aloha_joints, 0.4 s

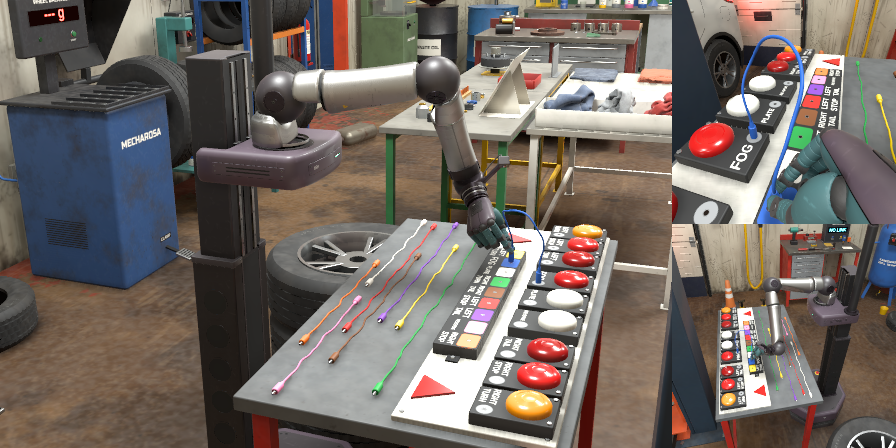R joints -8 82 42 89 71 -88 25, 552 171 72, 62 -1 -78, 1 -100 3, 0, tips 16 36 124, 17 53 126, 6 44 68, -10 41 61, -21 40 54. Torso joints 877. Base. Camera 877 -1640 764, -37 87 -33, 92 38 -2
[-0.137, 1.439, 0.741, 1.555, 1.236, -1.534, 0.438, 0.00, 0.016, 0.036, 0.124, 0.017, 0.053, 0.126, 0.006, 0.044, 0.068, -0.010, 0.041, 0.061, -0.021, 0.040, 0.054, 0.877, 0.000, 0.000, 0.000]

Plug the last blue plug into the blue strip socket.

[-0.163, 1.473, 0.722, 1.511, 1.239, -1.544, 0.422, 0.00, 0.016, 0.046, 0.121, 0.019, 0.042, 0.122, 0.006, 0.044, 0.064, -0.010, 0.041, 0.058, -0.021, 0.040, 0.052, 0.877, 0.000, 0.000, 0.000]
